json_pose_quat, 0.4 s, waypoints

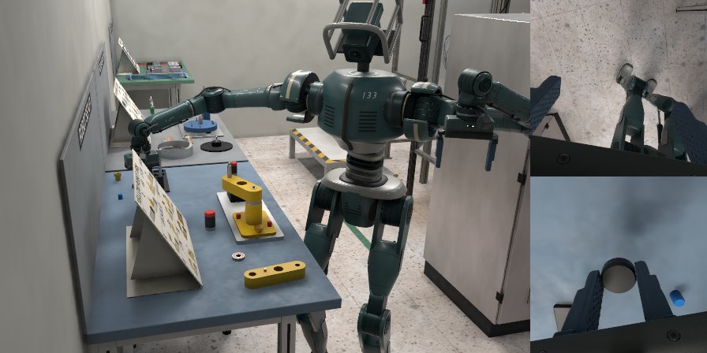R 389 -652 918, 0 -1 -100, 87 -50 0, 33. L 311 390 1168, 0 0 -100, 34 -94 0, 110. Base. Camera 1654 613 1608, -80 -48 -35, -52 86 0
{"right": {"position": [0.389, -0.652, 0.918], "rotation": [0.004, 0.866, 0.500, -0.004], "gripper": 0.033}, "left": {"position": [0.311, 0.390, 1.168], "rotation": [0.002, 0.985, 0.172, -0.001], "gripper": 0.110}, "base": [0.000, 0.000, 0.000]}

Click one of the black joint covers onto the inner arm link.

{"right": {"position": [0.379, -0.514, 0.975], "rotation": [0.001, 0.866, 0.500, 0.001], "gripper": 0.000}, "left": {"position": [0.311, 0.390, 1.169]}}
